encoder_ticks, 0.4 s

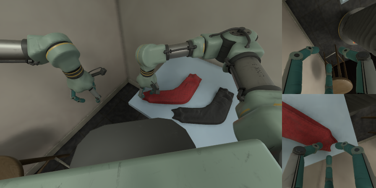R joints 88 27 -100 111 113 -97 36, 436 -85 861, 0 0 -100, 19 98 0, 40, tips 0 -28 147, 24 14 146, -24 14 146. L joints 105 42 -109 125 -113 92 -75, 401 177 931, 0 0 -100, -63 -78 0, 60, tips 0 38 147, 33 -19 147, -33 -19 147. Torso joints 341. Base. Head -8 56. Camera 97 -9 1364, 55 -8 -83, -14 -99 0
3046,2354,914,3316,3339,943,2457,40,0,-28,147,24,14,146,-24,14,146,3242,2522,810,3471,760,3091,1192,60,0,38,147,33,-19,147,-33,-19,147,341,0,0,2048,1956,2686

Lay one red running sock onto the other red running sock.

3005,2344,907,3296,3289,960,2447,30,0,-21,147,19,11,146,-18,11,146,3242,2522,810,3471,760,3091,1192,60,0,38,147,33,-19,147,-33,-19,147,341,0,0,2048,1955,2686
